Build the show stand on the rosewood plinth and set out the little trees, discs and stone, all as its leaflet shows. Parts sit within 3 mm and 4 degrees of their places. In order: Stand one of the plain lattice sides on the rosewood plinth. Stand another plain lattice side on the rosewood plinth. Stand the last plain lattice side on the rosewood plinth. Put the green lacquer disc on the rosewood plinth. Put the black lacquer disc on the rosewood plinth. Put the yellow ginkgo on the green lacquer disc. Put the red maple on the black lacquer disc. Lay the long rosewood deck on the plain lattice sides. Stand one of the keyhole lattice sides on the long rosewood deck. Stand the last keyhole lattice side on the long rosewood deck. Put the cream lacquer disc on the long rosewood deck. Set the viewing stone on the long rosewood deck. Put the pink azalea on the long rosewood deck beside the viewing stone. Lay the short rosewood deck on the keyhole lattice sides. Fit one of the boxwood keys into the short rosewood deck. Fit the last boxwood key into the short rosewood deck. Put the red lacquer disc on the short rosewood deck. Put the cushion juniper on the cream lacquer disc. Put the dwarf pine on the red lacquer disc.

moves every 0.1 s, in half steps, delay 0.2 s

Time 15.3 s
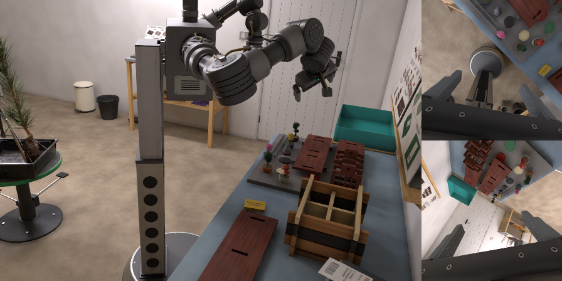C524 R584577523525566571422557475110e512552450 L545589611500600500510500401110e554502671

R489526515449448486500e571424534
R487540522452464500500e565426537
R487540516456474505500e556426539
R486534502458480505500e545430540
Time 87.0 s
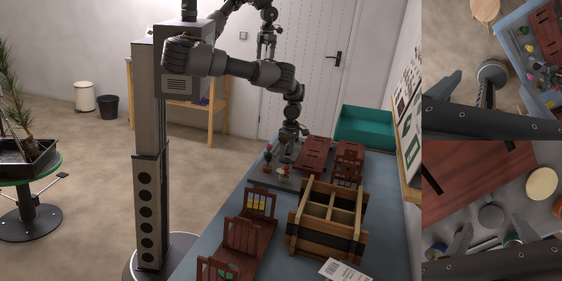C524 R590678602500600500436500423074e563578557 L568585680500600500535500406110e539508734

R500526502
R500520500500500498500
hold
hold
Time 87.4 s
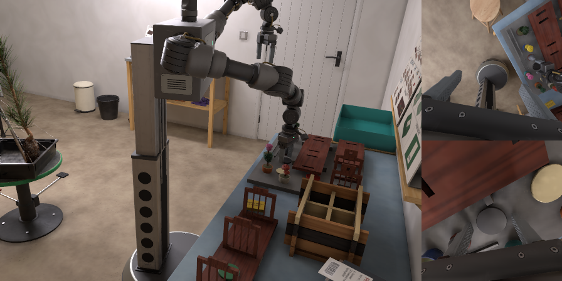C524 R590683602500600500436500423074e561581559 L568585680500600500535500406110e539508734

hold
R500500500500500500460
R500500500500500500460
R500500500500500500460
R500500500500500500460
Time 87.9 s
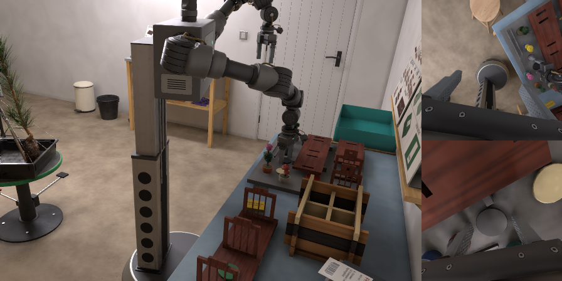C524 R590683602500600500436500423059e561582559 L568585680500600500535500406110e539508734

R500500500500500500490
R500500500500500500490
R500498498500500500490
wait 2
R500500500
